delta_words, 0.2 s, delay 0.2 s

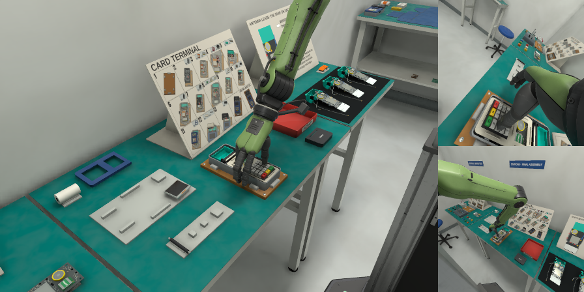R 92 561 701, 0 100 0, -63 1 -78, 90, tips 15 -6 125, 24 99 125, 6 99 125, -10 40 66. Base. Camera 1443, 0 57 82, 100 0 0

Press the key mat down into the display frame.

R right 1 down 3 tipaway 0 open 1t500500500i500500500m500500500r500500499 B500500500
